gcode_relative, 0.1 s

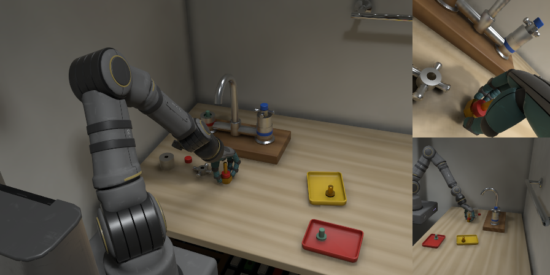R 479 18 21, 0 0 -100, 95 -32 0, 29, tips 13 18 104, 18 59 105, 3 60 105. Base. Camera -385 -404 763, 74 40 -54, 43 -90 -8

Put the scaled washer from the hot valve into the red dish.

G91 G1 X-0.1 Y1.7 Z7.4 A0.0 B0.0 C0.5 S40.5
